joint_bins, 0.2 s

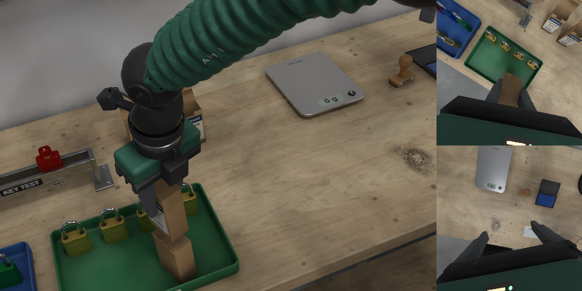R joints -3 23 -7 108 3 49 -6, 473 -217 292, 0 0 -100, 0 -100 0, 110. L joints 27 52 7 79 0 39 -28, 600 392 189, 20 -2 -98, -9 -100 0, 34. Torso joints 856. Camera 161 664 765, 54 -49 -68, -72 -68 -8

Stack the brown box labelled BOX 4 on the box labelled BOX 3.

128 128 128 128 128 128 128 255 129 133 128 129 129 121 128 62 128
